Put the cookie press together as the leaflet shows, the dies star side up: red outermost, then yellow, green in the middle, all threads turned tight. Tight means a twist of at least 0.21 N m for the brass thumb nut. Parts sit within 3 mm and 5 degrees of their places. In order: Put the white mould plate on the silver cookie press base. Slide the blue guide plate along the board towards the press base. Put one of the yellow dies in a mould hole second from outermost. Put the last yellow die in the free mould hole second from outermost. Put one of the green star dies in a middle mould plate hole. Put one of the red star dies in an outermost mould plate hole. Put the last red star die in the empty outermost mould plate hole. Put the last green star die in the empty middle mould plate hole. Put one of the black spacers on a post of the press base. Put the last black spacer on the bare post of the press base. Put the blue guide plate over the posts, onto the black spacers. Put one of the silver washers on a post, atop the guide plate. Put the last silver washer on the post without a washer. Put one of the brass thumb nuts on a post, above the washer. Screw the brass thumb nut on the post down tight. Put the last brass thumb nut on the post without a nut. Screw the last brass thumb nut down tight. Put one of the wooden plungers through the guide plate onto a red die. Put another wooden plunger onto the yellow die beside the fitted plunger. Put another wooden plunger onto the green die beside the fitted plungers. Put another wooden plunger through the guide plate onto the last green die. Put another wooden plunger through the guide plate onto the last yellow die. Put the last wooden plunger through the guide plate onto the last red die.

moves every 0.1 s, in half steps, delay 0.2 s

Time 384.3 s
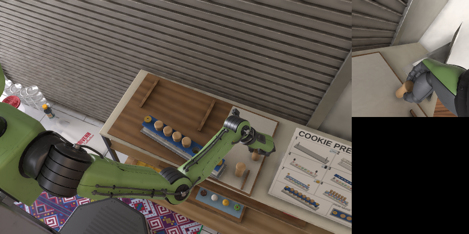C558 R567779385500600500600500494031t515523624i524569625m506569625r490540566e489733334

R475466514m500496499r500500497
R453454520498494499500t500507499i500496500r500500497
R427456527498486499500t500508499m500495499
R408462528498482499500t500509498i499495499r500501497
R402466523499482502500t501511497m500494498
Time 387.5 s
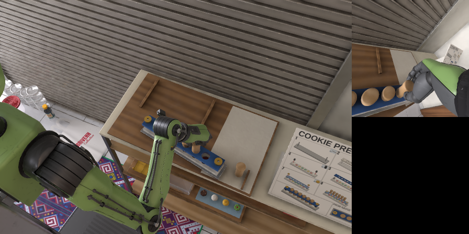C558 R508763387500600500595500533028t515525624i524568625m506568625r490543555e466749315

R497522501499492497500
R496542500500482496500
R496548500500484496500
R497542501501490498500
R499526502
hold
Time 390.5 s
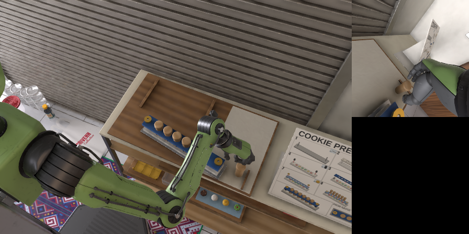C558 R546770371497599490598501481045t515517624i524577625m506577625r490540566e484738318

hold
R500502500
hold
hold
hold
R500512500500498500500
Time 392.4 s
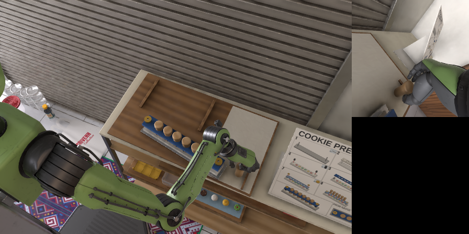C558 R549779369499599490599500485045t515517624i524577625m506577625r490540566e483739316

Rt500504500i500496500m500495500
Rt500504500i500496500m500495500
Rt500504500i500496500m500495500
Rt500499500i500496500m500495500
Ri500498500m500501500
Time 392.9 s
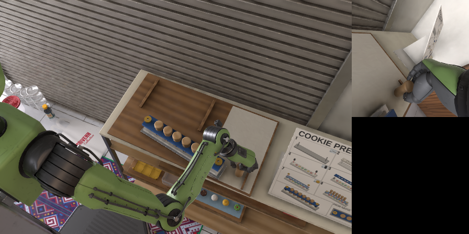C558 R549779369499599490599500485032t515523624i524570625m506569625r490540566e483739316

Rt500506499i499500500m500499499
Rt501512498i499499500m500497499r500500498
R499498502t501512498i499497499m500495498r500500497
R499472502500508500500t501508499
R498440504500518500500t500507499r500500497
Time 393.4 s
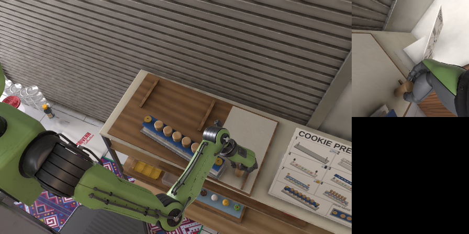C558 R549779369499599490599500485030t515524624i523569625m506568625r490540565e483739316

R492418507500518500500r500500497
R481410515499510502500t500509498
R455426526499492502500t501510498r500501497
R428446534499474502500t501511497i500496499m500495498
R411466536499462502500r500501497
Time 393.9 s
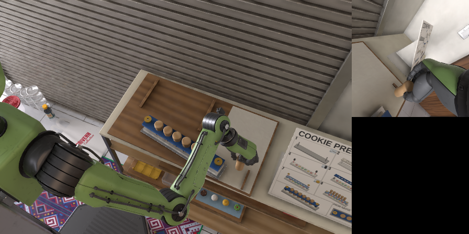C558 R547762370497599490597500474029t515524625i523568625m506567625r490540561e487735320

R404482535499454502500i500495499
R403502530499450502500r500501498
R413518524500454500500
R445534514500468500500
R476544507500482500500
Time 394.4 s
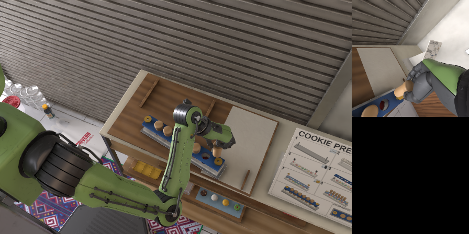C558 R524753379501599489600500510028t515525624i524568625m506568625r490542557e480741319

R493534505
hold
R498504504500500500500
R496502503
hold
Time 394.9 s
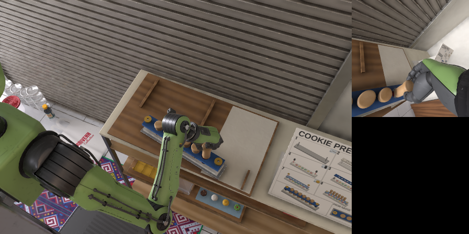C558 R518760380503599490597500526028t515525624i524568625m507568625r490542556e474745315

hold
R499502502500500500500
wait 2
R498506504500498500500
R500512504
R498514504500498500500
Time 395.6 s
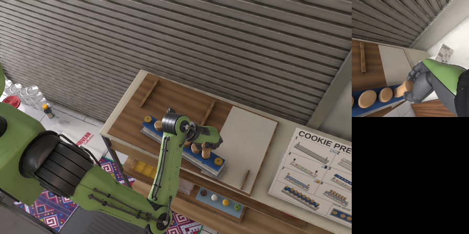C558 R517760380503599490597500526028t515525624i524568625m507568625r490542556e474745315

R499512502500498500500
R499510502500498500500
R499510502500498500500
R497508501
hold
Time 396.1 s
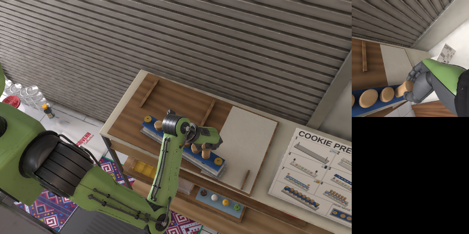C558 R517762381503599490596500528028t515525624i524568625m507568625r490542556e473746314

hold
R498514499502494496500
R497528496503490495500
R497536496503490495500
R496540498501490498500
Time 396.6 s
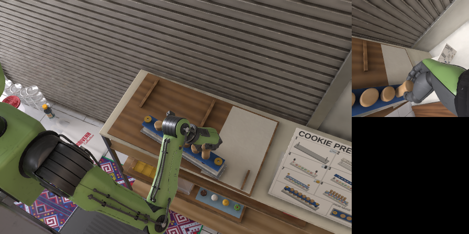C558 R517764381504599490595499530028t515525624i524568625m507568625r490542556e472746312

R496536503500492500500
R498528504500494500500
R499516502
R497506501
hold
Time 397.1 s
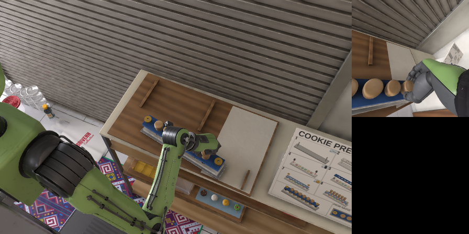C558 R517773380506599492592497538028t515525624i524568625m507568625r490542556e468747307

hold
hold
hold
R499504502t500508498i499496499m500496499
Rt500503500i500498500m500498500
Rt500499500i500501500m500501500
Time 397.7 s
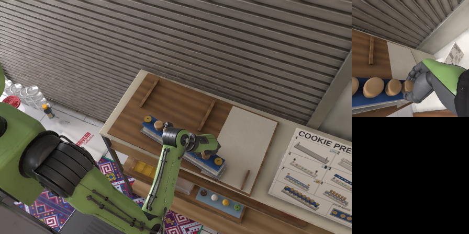C558 R517773380506599492592497538028t515525624i524568625m507568625r490542556e468747307

R499500502t500498500i500502500m500502500
R499478502500506500500t500497500i500504500m500503500
R499450502500512500500t500496500i500504500m500504500
R499430502500516500500t500489500i500511500m500512500r500499504
R499422502500516500500t500484500i500517500m500518500r500498506
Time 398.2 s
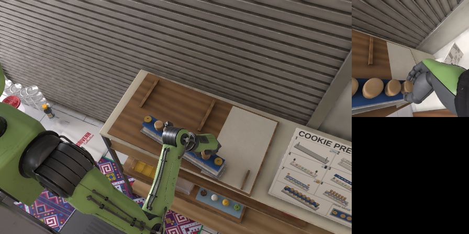C558 R517771380506599492593497537033t515522624i524571625m507570625r490542556e469747308

R499430502500514500500r500498507
R500446500500510500500t500492500r500499505
R500470500500506500500i499502500r500500504
hold
hold
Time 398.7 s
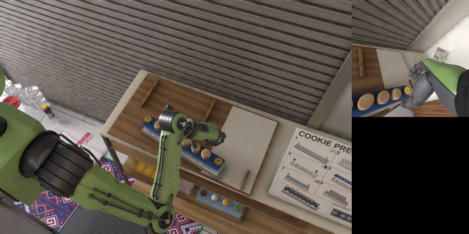C558 R517752380505600492597497524068t515506624i524589625m507589625r490540564e476744316

hold
hold
hold
hold
hold
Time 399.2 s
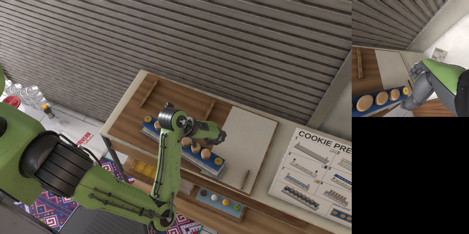C558 R517751380505600492597497523070t515504624i523589625m507589625r490540566e477744317

hold
hold
hold
hold
hold
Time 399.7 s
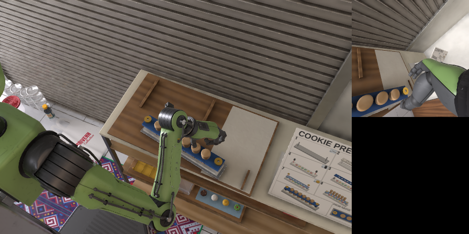C558 R517751380505600492597497523070t515504624i523589625m507589625r490540566e477744317

done
